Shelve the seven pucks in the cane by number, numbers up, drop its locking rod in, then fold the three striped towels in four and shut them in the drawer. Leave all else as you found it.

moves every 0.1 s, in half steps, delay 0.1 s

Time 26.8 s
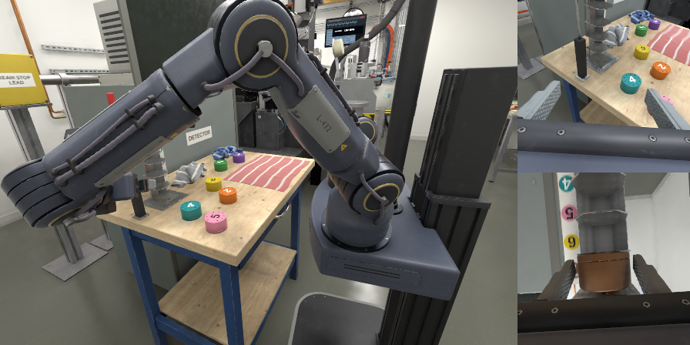C522 R411523454418540541456500410074e526485470 L424552375485539591599500517110e498487334

R542498481499500499500
R526500489
hold
hold
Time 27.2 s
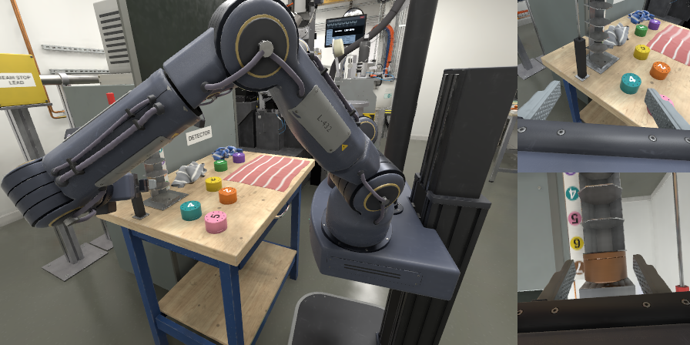C522 R417523451418541540456500410074e529482470 L424552375485539591599500517110e498487334

hold
R503498500500500500494
hold
hold
R503498503
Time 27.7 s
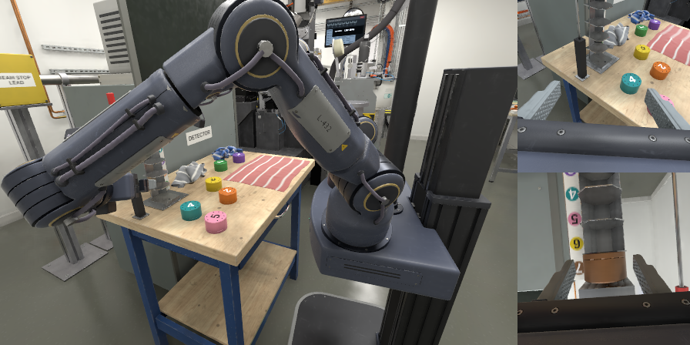C522 R417523451418541540456500410070e529482470 L424552375485539591599500517110e498487334

R503498503500500500494
hold
R504498501500500500494
hold
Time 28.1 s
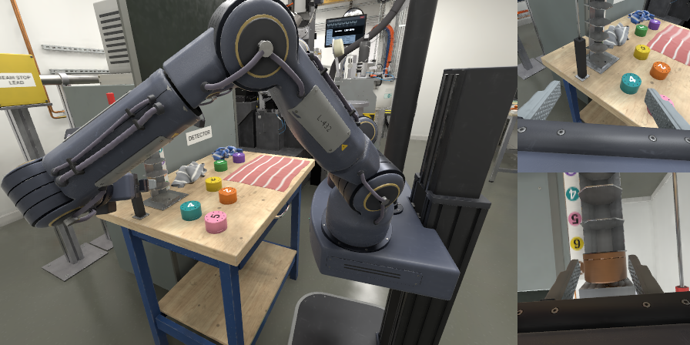C522 R417523451418541540456500410056e529482470 L424552375485539591599500517110e498487334

R501498501500500500494
R501498501
R503498503499500501494
R504498501
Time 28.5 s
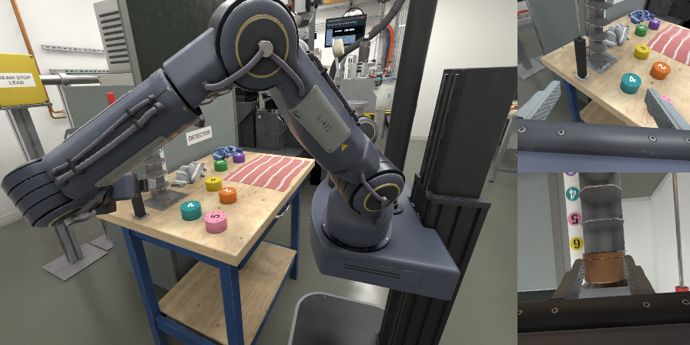C522 R417523451418541540456500410044e528482470 L424552375485539591599500517110e498487334

R504498501500500500496
hold
hold
hold
R495498506
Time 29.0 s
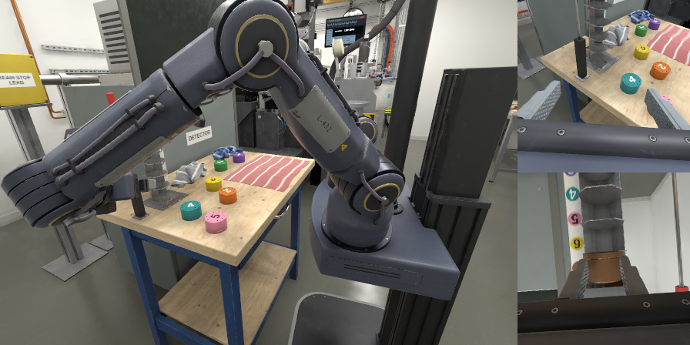C522 R417523451418541540456500410040e529482470 L424552375485539591599500517110e498487334

R485498511
R481500512
R482498511
R483498509500500503500
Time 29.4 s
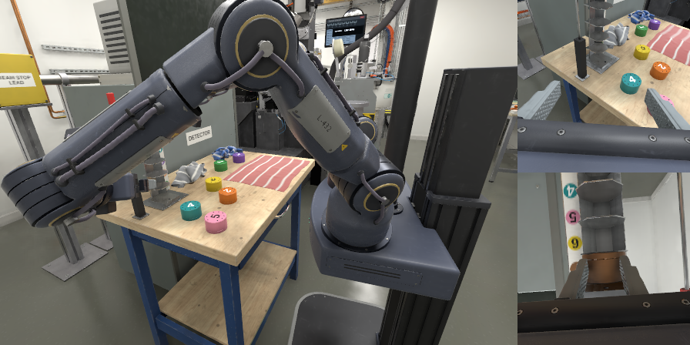C522 R413523453418541540456500410040e527483470 L424552375485539591599500517110e498487334

R486498509
R492498509
hold
hold
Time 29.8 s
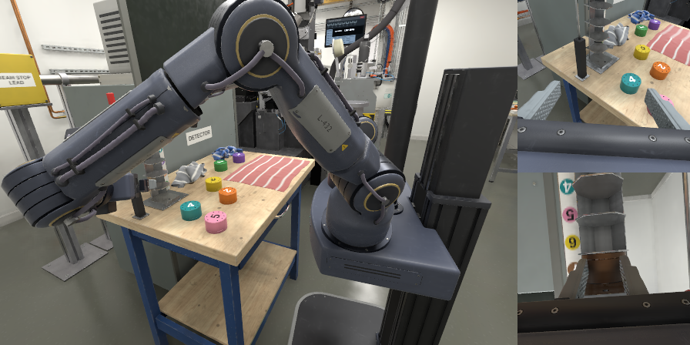C522 R411523454418541540456500410040e525485470 L424552375485539591599500517110e498487334

hold
R522498493
R547500481500500500503
R564510477
R563526485500498500509
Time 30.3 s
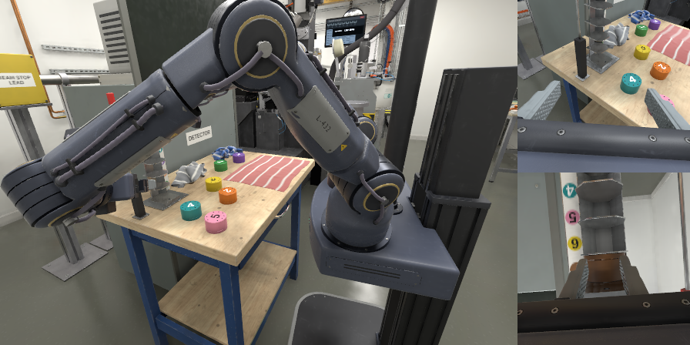C522 R417524451418540540456500410040e530481470 L423552375485539591599500517110e498487335

R558546496
R557560503500498500507
R554566506500496500500
R553566508500496500507
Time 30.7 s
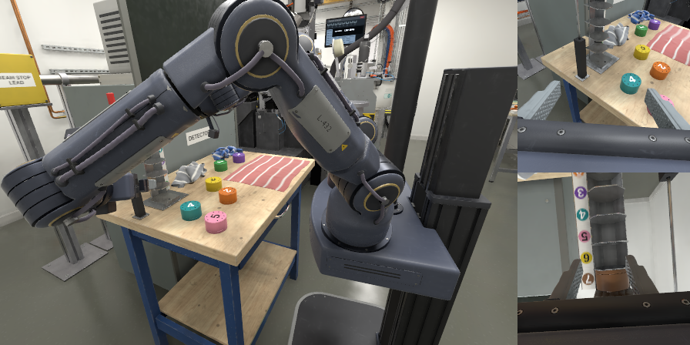C522 R428533450417540539457500410056e533479472 L424552375485539591599500517110e498487335

R553564508
R554566506500498500506
R553568508500496500500
R550564508500496500506
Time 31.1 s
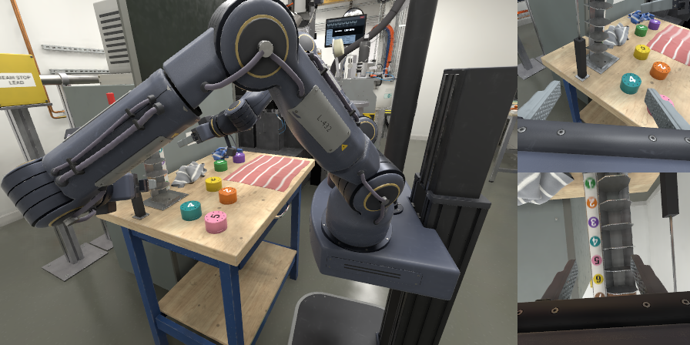C522 R440549451416540536460500408069e534478474 L424552375485539591599500517110e498487334

R553566508
R551564506500498500507
R553566505501496501500
R551566506501496501506
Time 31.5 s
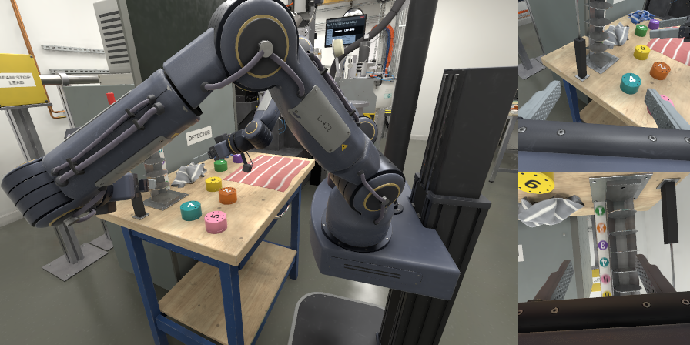C522 R450562452415540535462500407082e531481474 L424552375485539591599500517110e498487334

R553568508
R551566506500498500504
R544564505500496500500
R533560506
